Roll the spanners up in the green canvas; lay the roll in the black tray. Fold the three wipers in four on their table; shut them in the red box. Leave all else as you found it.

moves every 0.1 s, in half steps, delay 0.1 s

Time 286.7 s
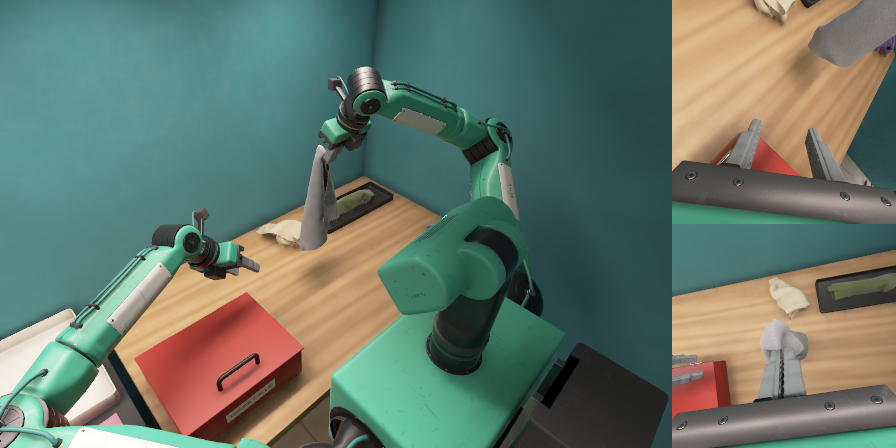C537 R504613465468588534573500568003e601602473 L457667423547577544588458478051e403636310

hold
hold
hold
hold
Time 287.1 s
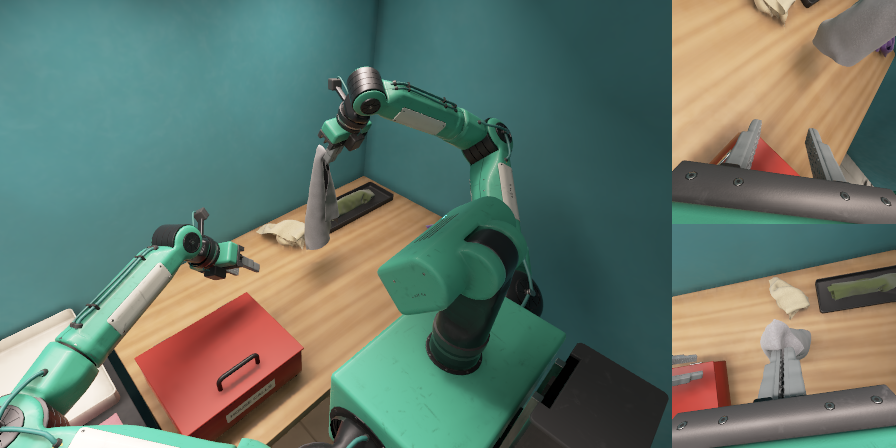C537 R504613465468588534573500568003e601602473 L457667423547577544588458478051e403636310

hold
hold
hold
hold
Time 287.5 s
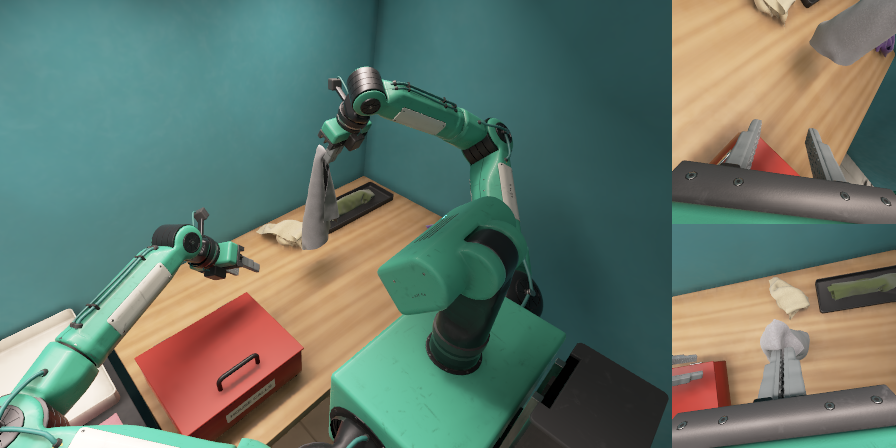C537 R504613465468588534573500568003e601602473 L457667423547577544588458478051e403636310

hold
hold
hold
hold
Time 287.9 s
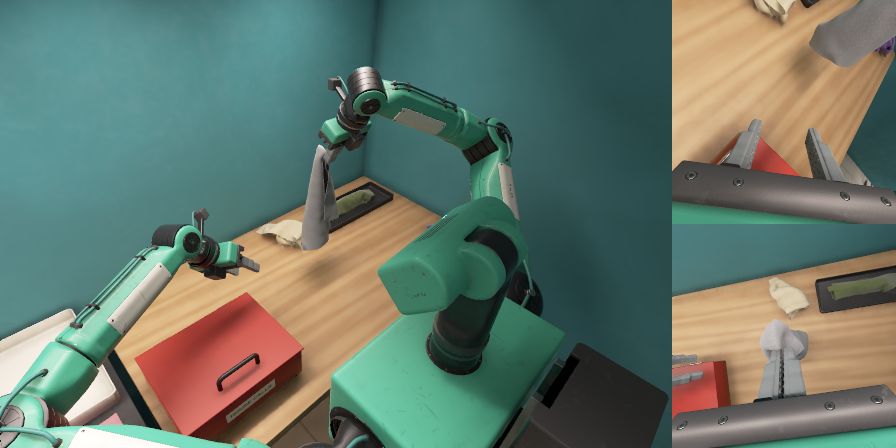C537 R504613465468588534573500568003e601602473 L457667423547577544588458478051e403636310

hold
hold
hold
hold
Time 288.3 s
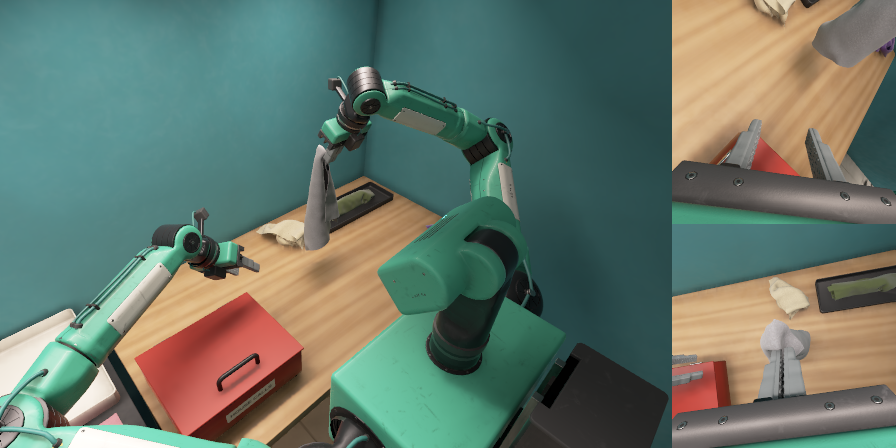C537 R504613465468588534573500568003e601602473 L457667423547577544588458478051e403636310

hold
hold
hold
hold
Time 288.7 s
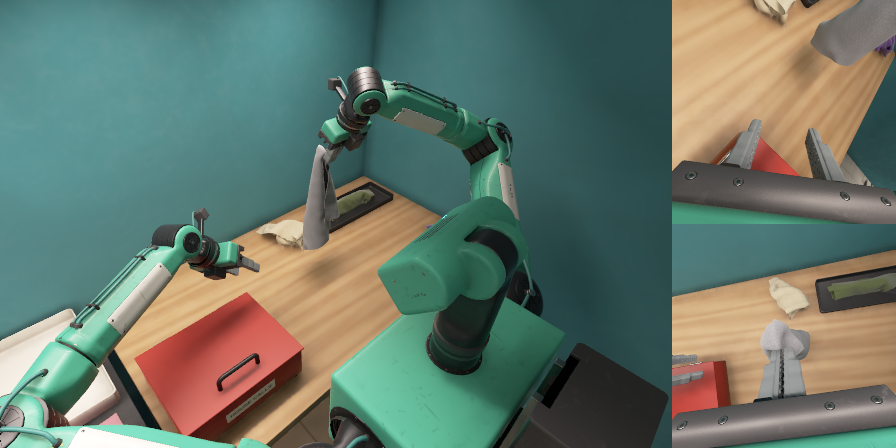C537 R504613465468588534573500568003e601602473 L457667423547577544588458478051e403636310

hold
hold
hold
L521478499508502502496
L543456503518504504500
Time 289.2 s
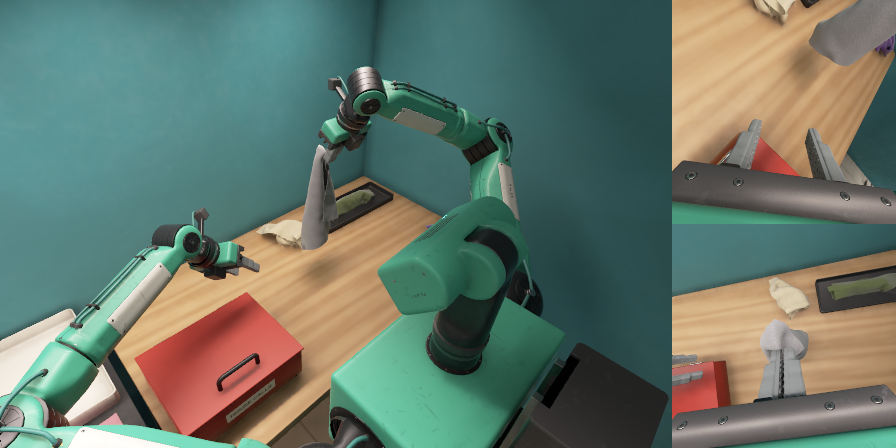C537 R504613465468588534573500568003e601602473 L458666423547576544588458478048e403636310

R504498497 L566440510527506509495e503476508
L580432519533506510500e506468519
L582440529535508510495e506476528
L578452536538508510500e510484538
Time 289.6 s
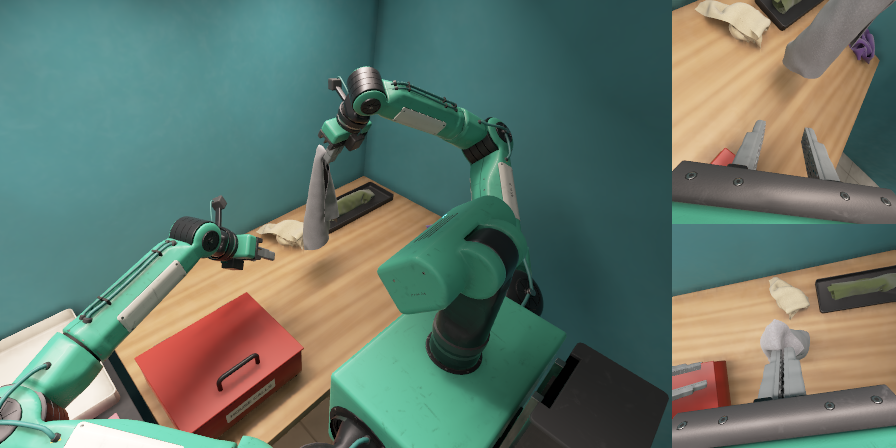C537 R504613465468588534573500568003e601602473 L472654426545568557589469466037e405630314

L574464545538508510494
L571472550538508510500
L567482553538508510495
L564488556535506510500
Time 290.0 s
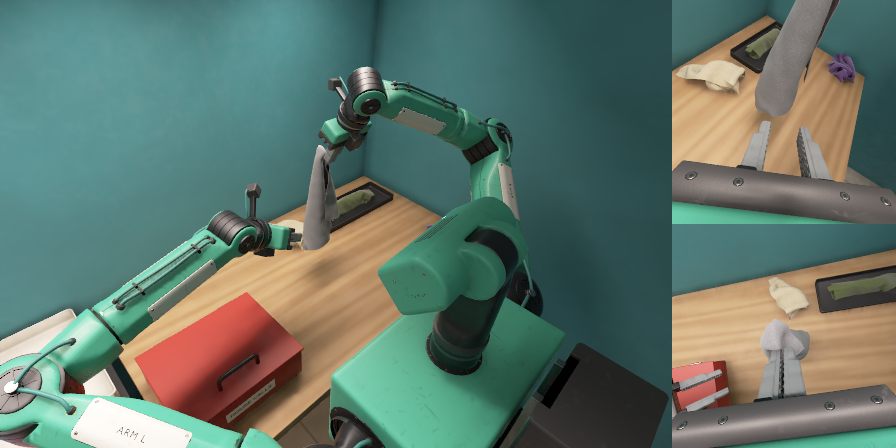C537 R504613465468588534573500568003e601602473 L488647436545554571588487455026e407628325

L556498554528504507500e518510562
L546506552518504504500
L531514542
L519518534
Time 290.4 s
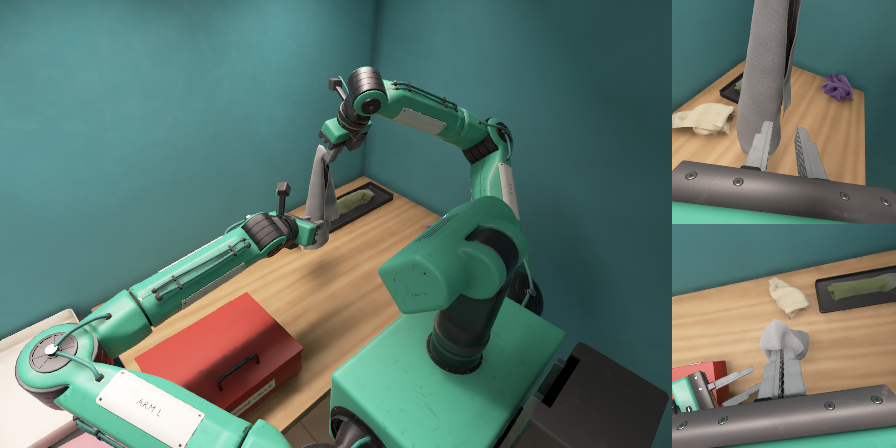C537 R504613465468588534573500568003e601602473 L499647448546543578586499450026e412630338

L514516525502500501497
L512512521502500501497
L511510519
L511510519500498500497
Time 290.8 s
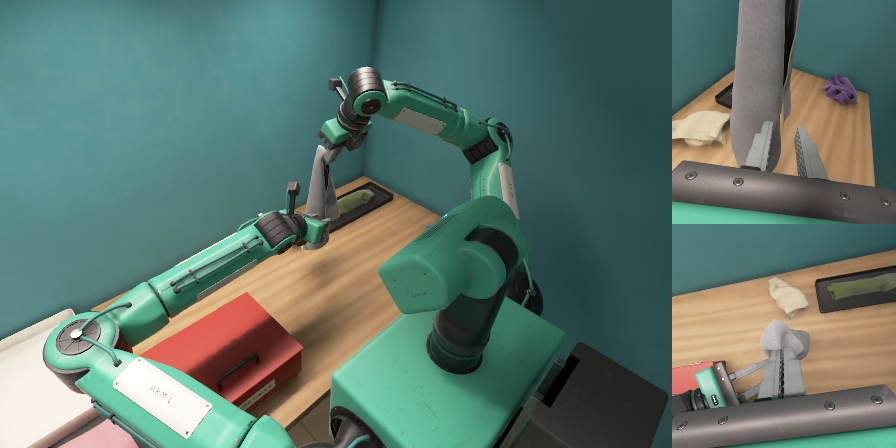C537 R504613465468588534573500568003e601602473 L502651454546543578586500450026e414633343

L512510517
L510508516
L506504510
hold
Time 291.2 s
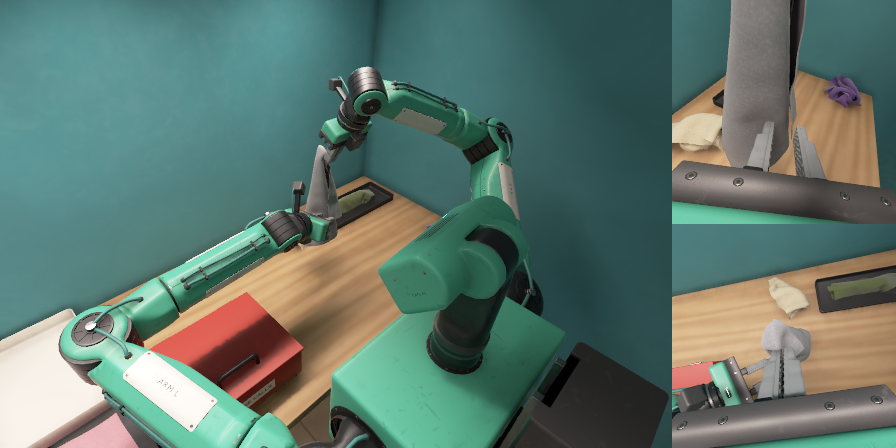C537 R504613465468588534573500568003e601602473 L505653458545543578587500450023e416635347

hold
hold
hold
hold
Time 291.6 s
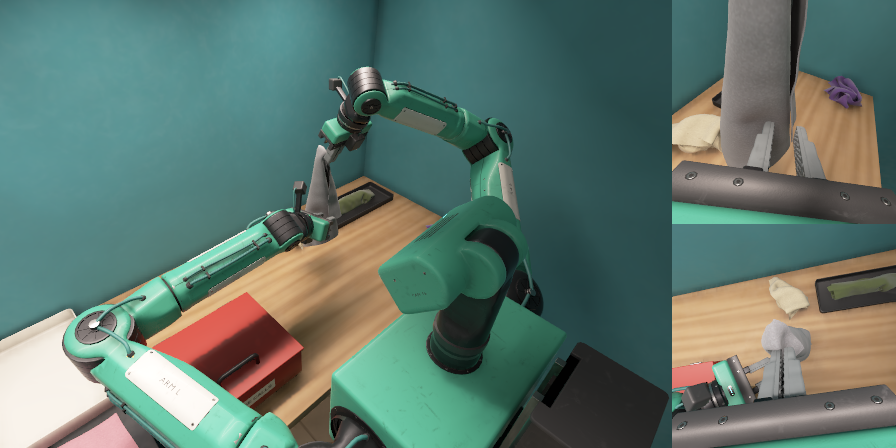C537 R504613465468588534573500568003e601602473 L505653459545543578587500450023e416635347

hold
hold
L498498495
hold
hold
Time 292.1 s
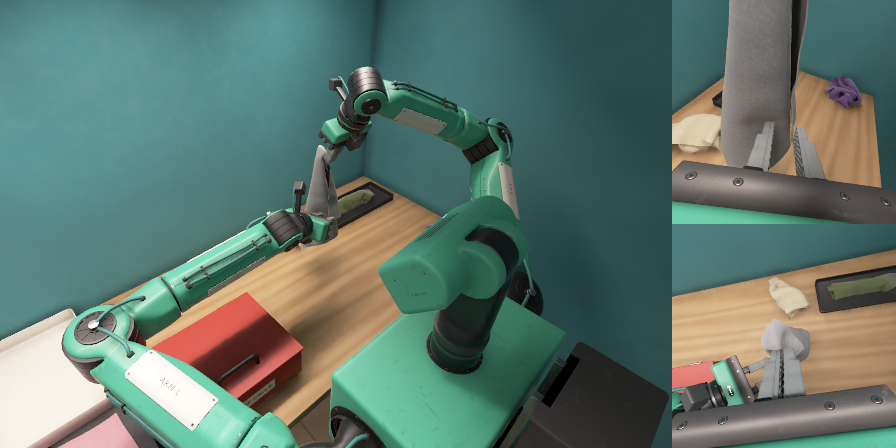C537 R504613465468588534573500568003e601602473 L504653458545543578587500450023e416635347

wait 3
L499494488
L496490480
L494488477e491492482
L496488476e493488483
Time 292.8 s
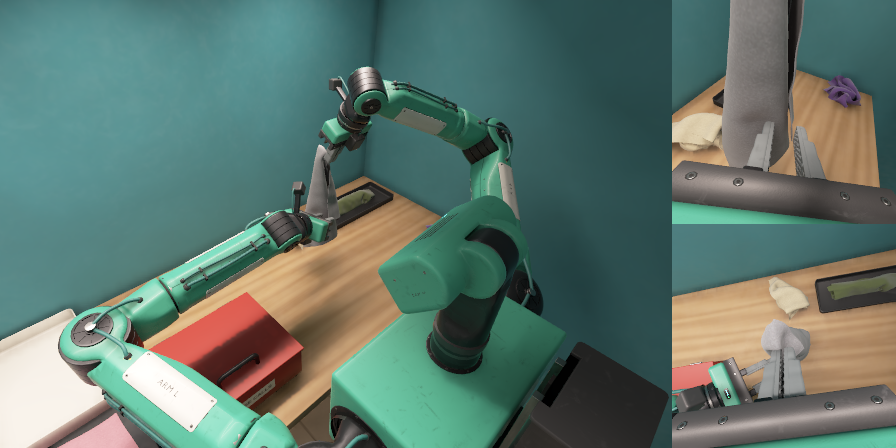C537 R504613465468588534573500568003e601602473 L504652457545543578587500450023e415634346

L504492478
L510494480
L509496487
hold
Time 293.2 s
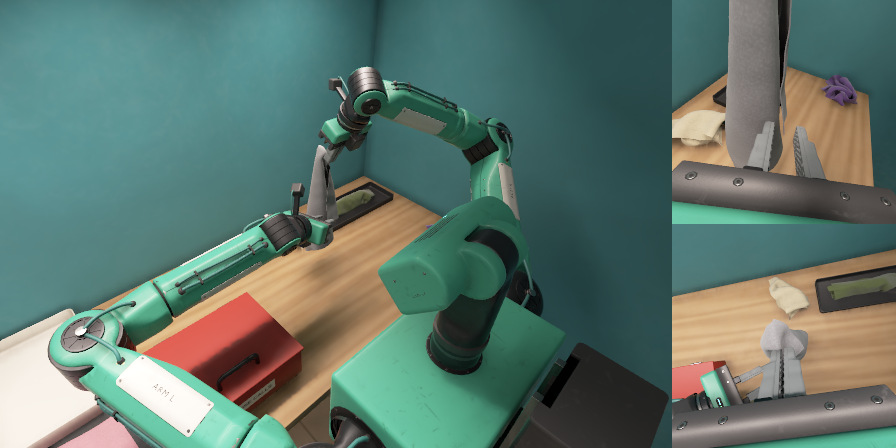C537 R504613465468588534573500568003e601602473 L505651452545543578587500450023e414633343

hold
hold
hold
hold
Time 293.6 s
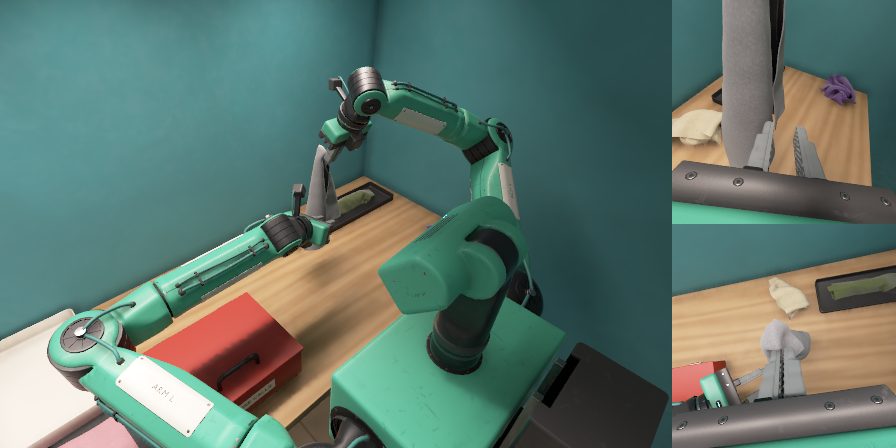C537 R504613465468588534573500568003e601602473 L505651452545543578587500450023e414633343

hold
L502498496
hold
hold
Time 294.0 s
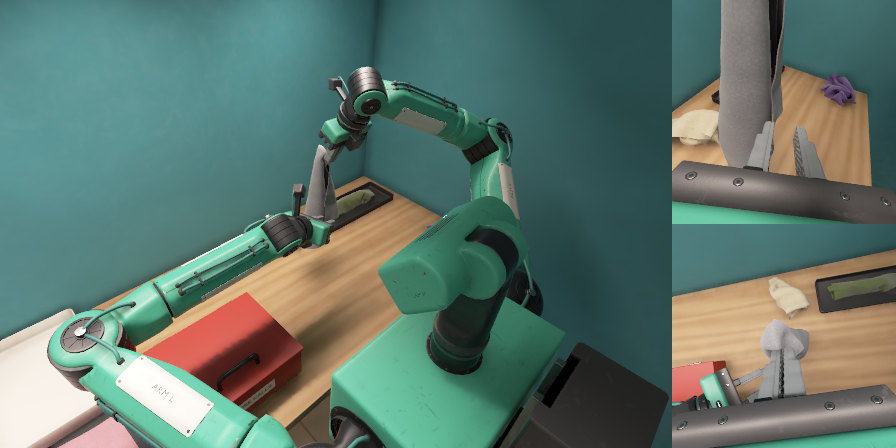C537 R504613465468588534573500568003e601602473 L505651452545543578587500450023e414633343

hold
hold
hold
hold
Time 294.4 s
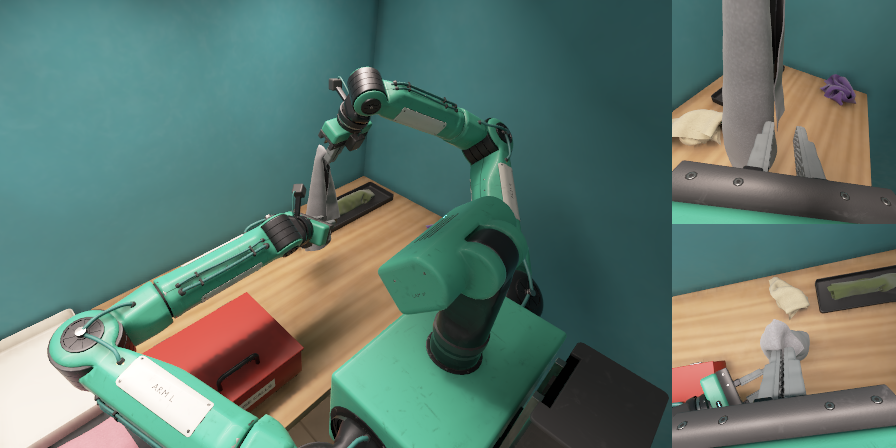C537 R504613465468588534573500568003e601602473 L505651452545543578587500450023e414633343

L504500502
L507504508
L510506512
L508506511
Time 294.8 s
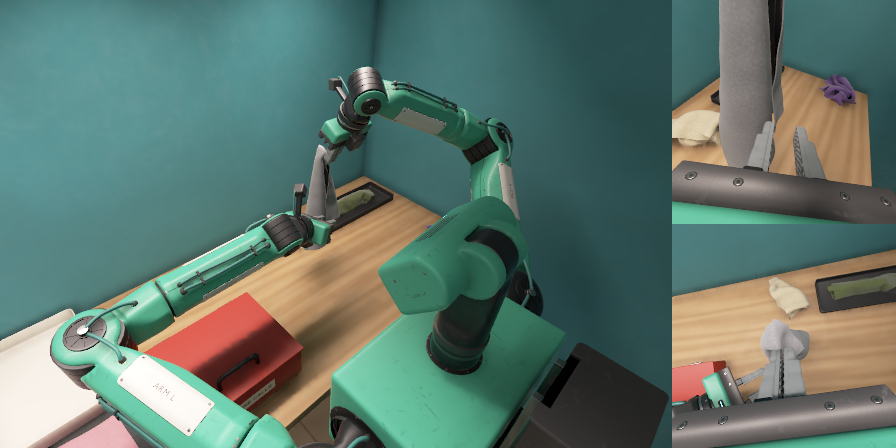C537 R504613465468588534573500568003e601602473 L506652453545543578587500450023e415634345

L508506511
L507504508
L505502504
hold
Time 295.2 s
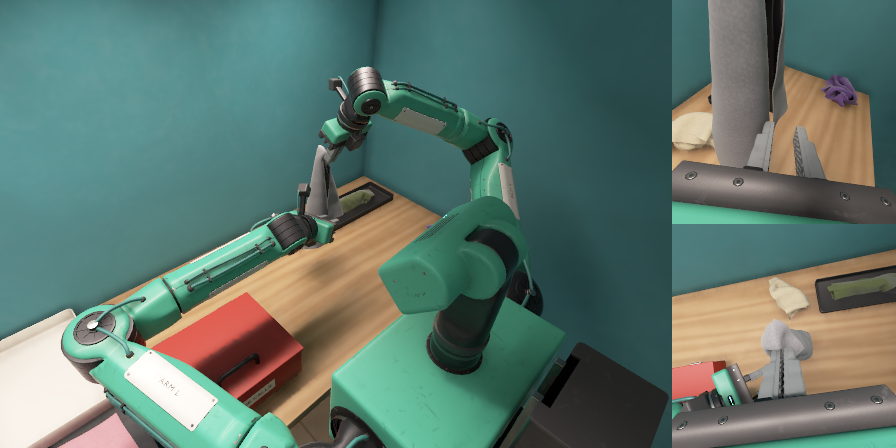C537 R504613465468588534573500568003e601602473 L508653456545543578587500450023e416635348

hold
hold
hold
hold
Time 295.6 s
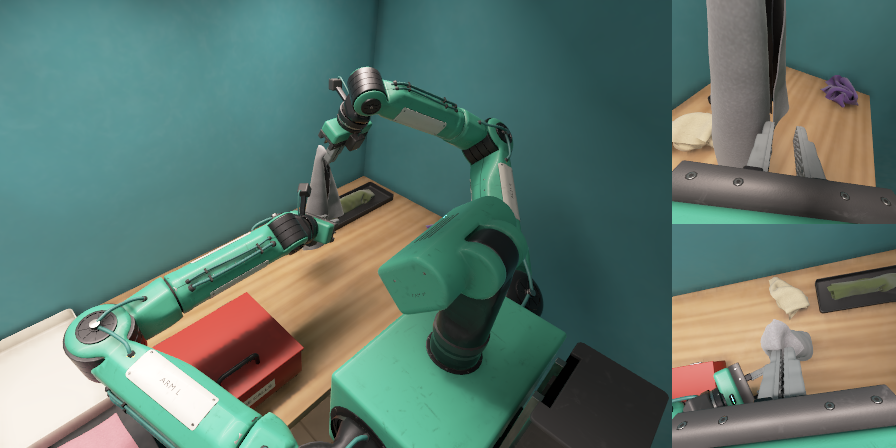C537 R504613465468588534573500568003e601602473 L508653456545543578587500450023e416635348

hold
hold
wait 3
L496494489
L491490482
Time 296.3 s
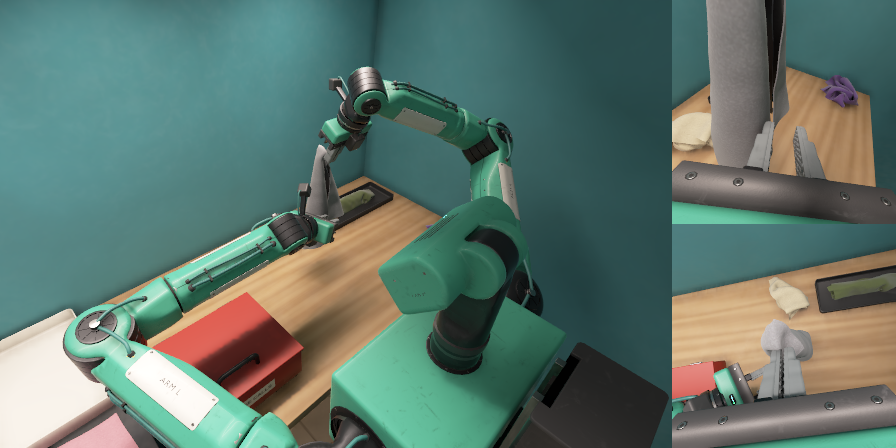C537 R504613465468588534573500568003e601602473 L507653456545543578587500450023e416635347

L488488479
L489488481
L490492488
L493496496
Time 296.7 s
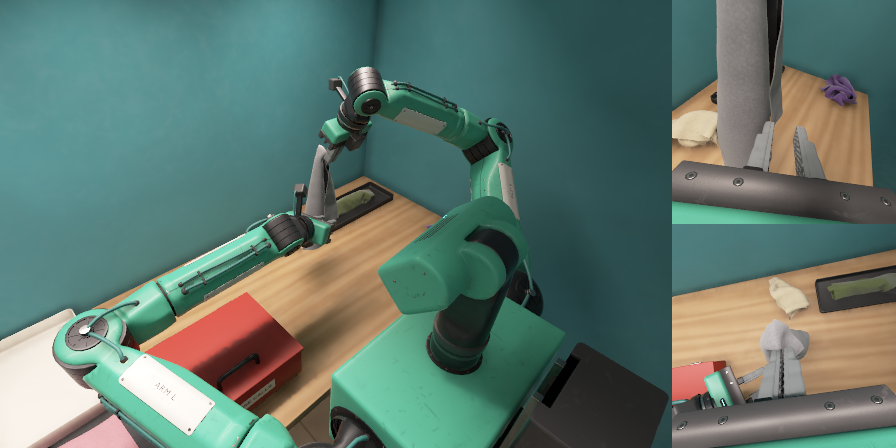C537 R504613465468588534573500568003e601602473 L505651453545543579587500450023e414633343

L500500504
L505504509
L509506509
L507504508
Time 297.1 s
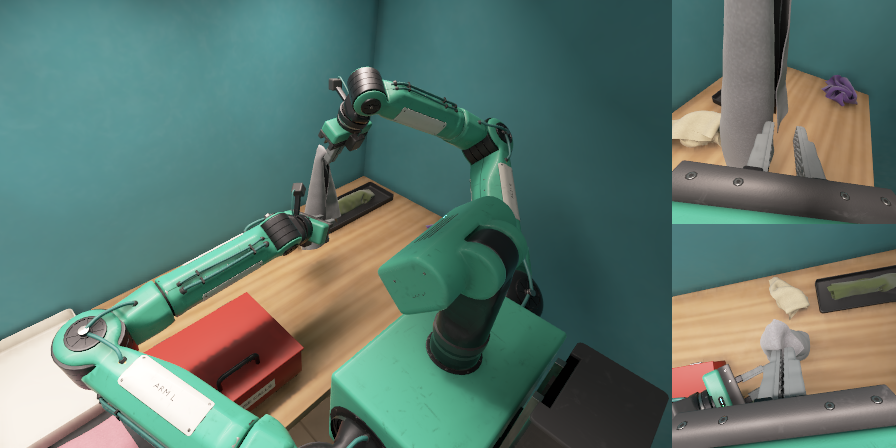C537 R504613465468588534573500568003e601602473 L505652454545543578587500450023e415634345

L506504510
L506504510
L507506508e505498509
L505504507e505502509
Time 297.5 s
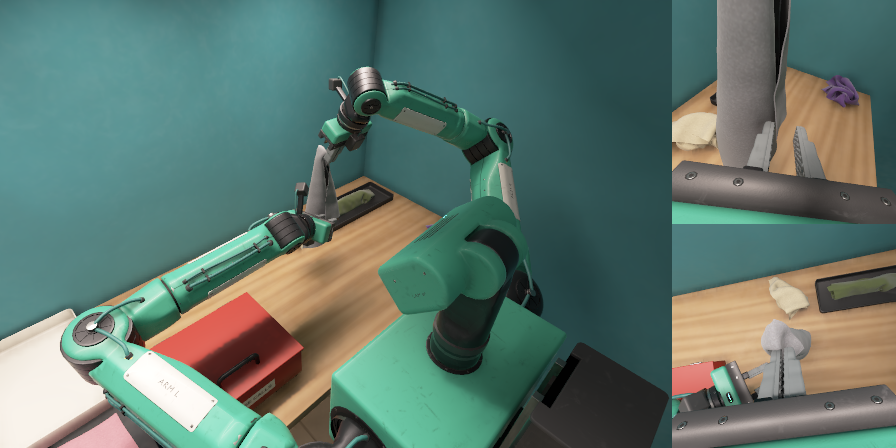C537 R504613465468588534573500568003e601602473 L506653457545543578587500450023e416634348

L505502504e502504505
Le501502503
hold
hold
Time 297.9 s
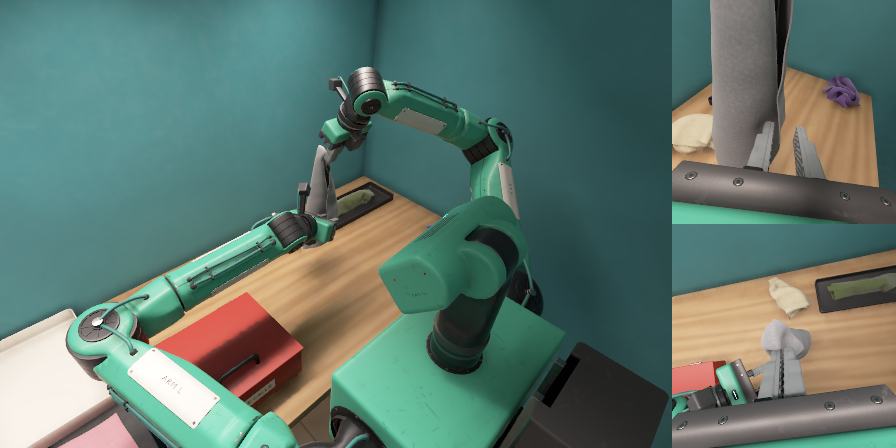C537 R504613465468588534573500568003e601602473 L507654458545543578587500450023e417635348

L500498496
hold
hold
hold
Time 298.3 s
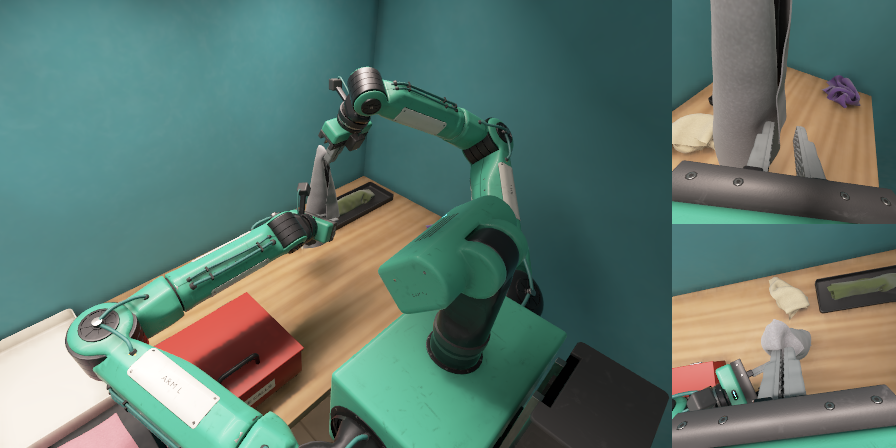C537 R504613465468588534573500568003e601602473 L507654458545543578587500450023e417635348

L499498497500500500494
L498498499
L498498499500500500494
hold
L502498496501500498497
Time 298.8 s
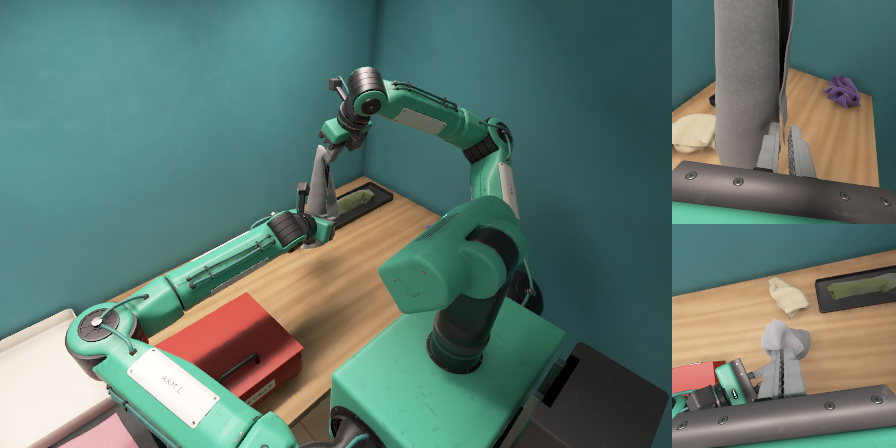C537 R504613465468588534573500568003e601602473 L507654458545543578587500450011e417634348

hold
L500498496502500501497
L500498496
hold
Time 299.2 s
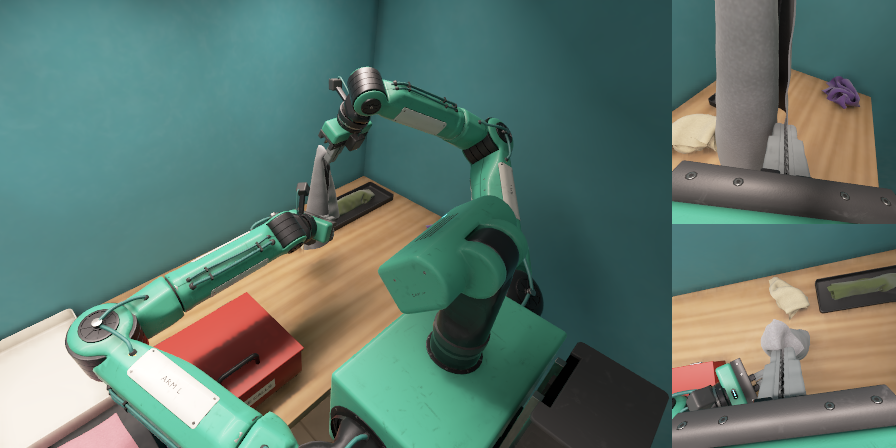C537 R504613465468588534573500568003e601602473 L507654458545542579587500450002e417635348

hold
hold
L501498498500500500504
hold
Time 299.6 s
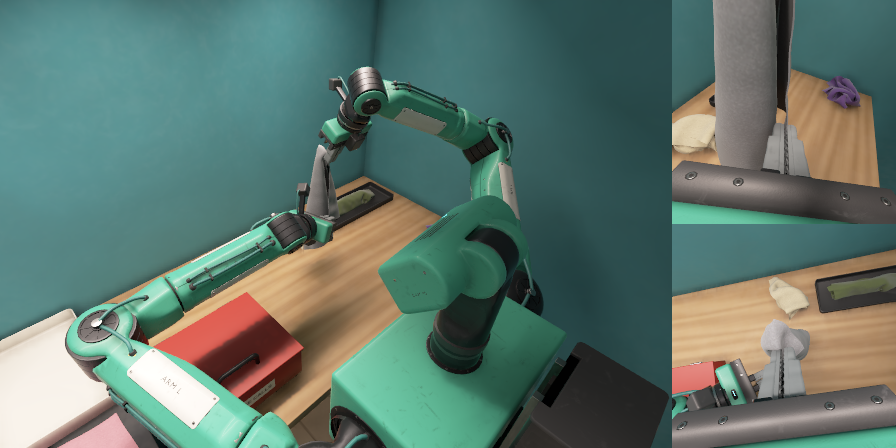C537 R504613465468588534573500568003e601602473 L507654458545542579587500450002e417635348

hold
L500498496
hold
hold
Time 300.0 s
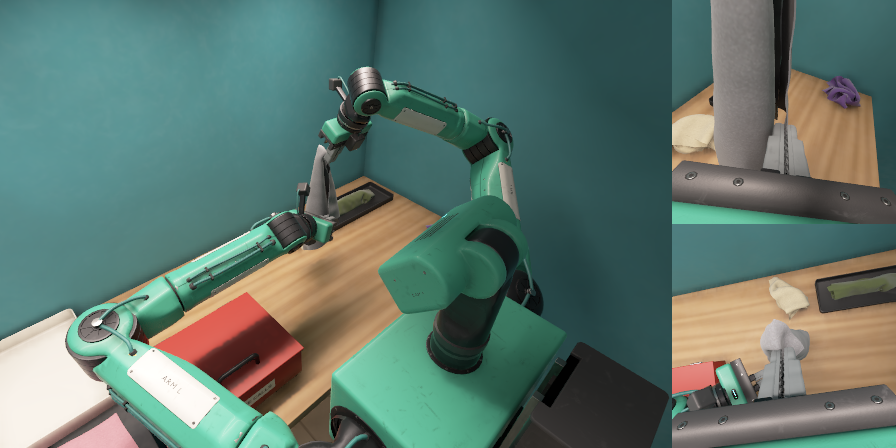C537 R504613465468588534573500568003e601602473 L507654458545542579587500450002e417635348

hold
hold
hold
hold
R508500506496498500500 L490486488494504504500
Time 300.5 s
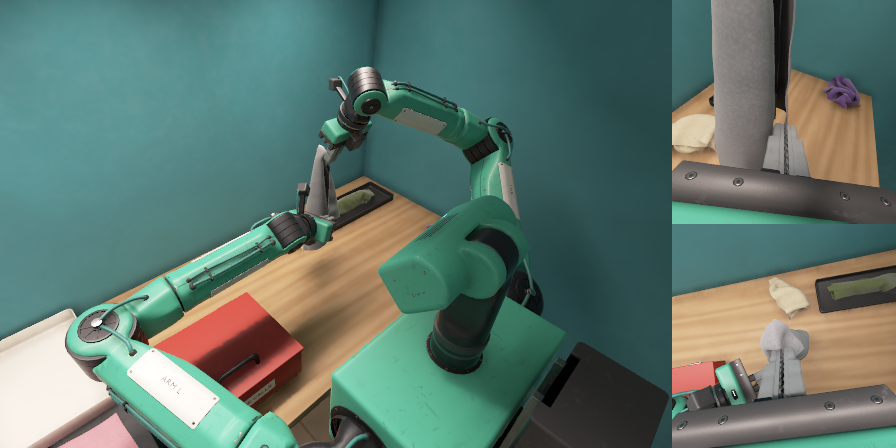C537 R504613465468588534573500568003e601602473 L507654458545542579587500450002e417635348

R517502515489496499500 L481472480488506507500
R527504527487496500500 L475458474485506508500
R532508534487496498500 L474450476485508508500
R536512540487496498500e536526504 L473444487484510510500
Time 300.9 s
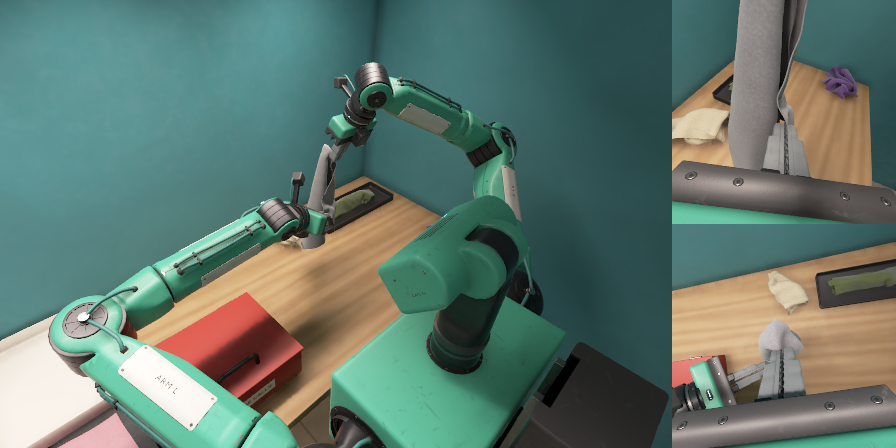C537 R509614471467591526571506570003e607607474 L502646454546552572584500446002e416624343

R537518543486496497500e536526504 L473444496480514513500
R536524544484496497500 L476446504480514514500
R534528544484496497500 L477446511480514514500
R530526539487498496500 L481454515482514514500
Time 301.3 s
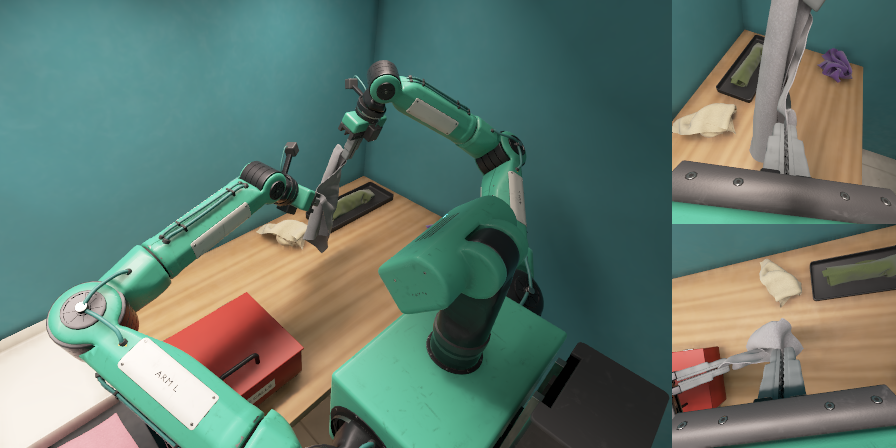C537 R517619481468594514569513571003e615613475 L496635455546567558579500438002e420617347

R523524534490500497500 L487458518485514513500
R517522528490498497500 L491462522487512514500
R517520524490498497500 L496468522487512514500
R514514518490500497500 L498476517487512514500
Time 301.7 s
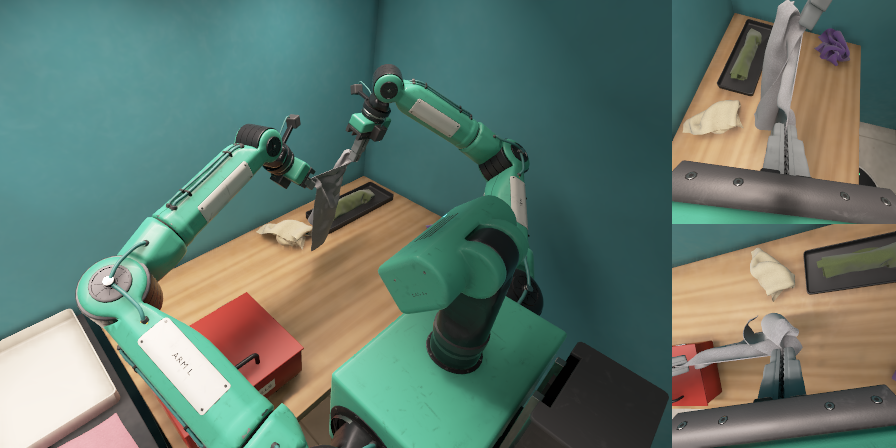C537 R521624487470595505568518571003e618618476 L494627461545577546572500430002e428612356

R510510512492500498500 L497482510488510512500
R505504504495500497500 L496488500492506507500
R503498499499500497500 L495494496
hold
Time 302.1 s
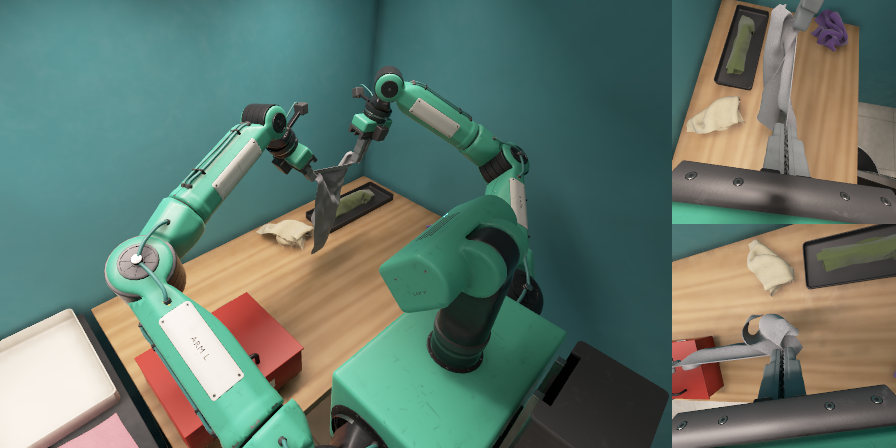C537 R522626489470595500568521570003e618619476 L494625463542582538568499426002e434609361

hold
hold
hold
hold
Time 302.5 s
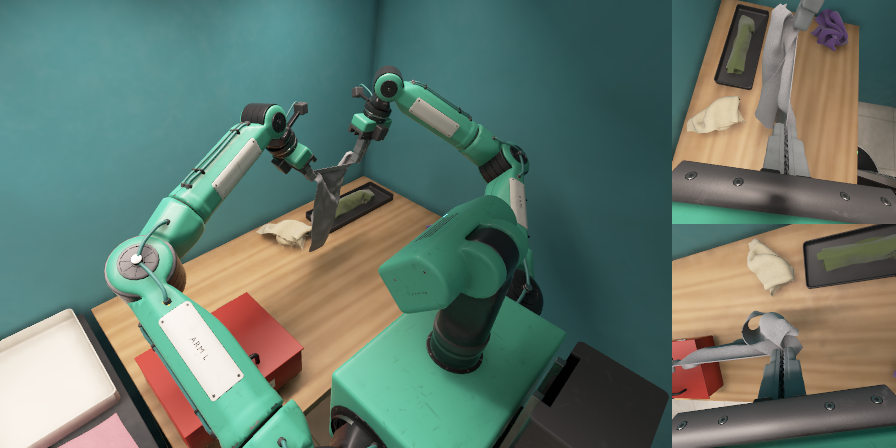C537 R522626489470596500568521570003e618619476 L494625463542582538568499426002e434609361

hold
hold
hold
hold
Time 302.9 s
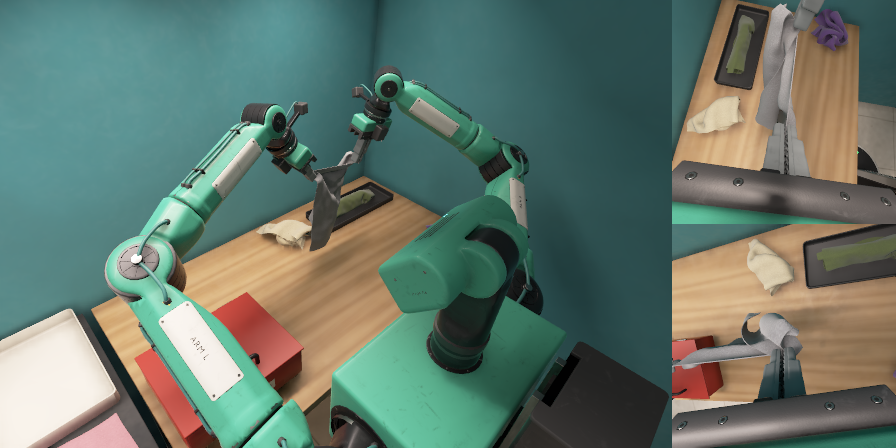C537 R522626489470596500568521570003e618619476 L494625463542582538568499426002e434609361

hold
hold
hold
hold
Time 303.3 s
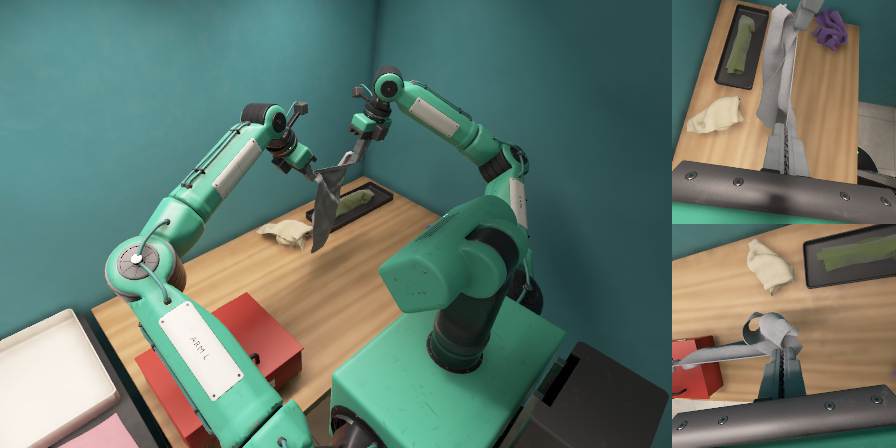C537 R522626489470596500568521570003e618619476 L494625463542582538568499426002e434609361

hold
hold
hold
hold
